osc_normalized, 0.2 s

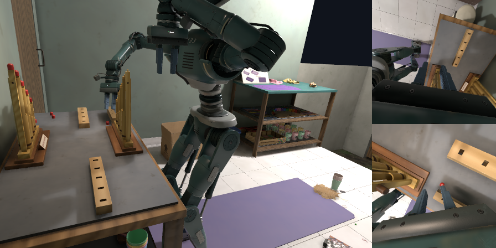R 423 -208 105, 14 32 -94, 65 -74 -15, 34. L 316 315 366, 0 0 -100, 100 2 0, 31. Base. Camera 563 1011 456, -40 -85 -33, -91 40 8

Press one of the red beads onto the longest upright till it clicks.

[0.018, -0.012, -0.051, -0.116, 0.084, -0.164, 0.39, 0.000, 0.000, 0.000, 0.000, 0.000, 0.000, 0.43, 0.000, 0.000, 0.000]
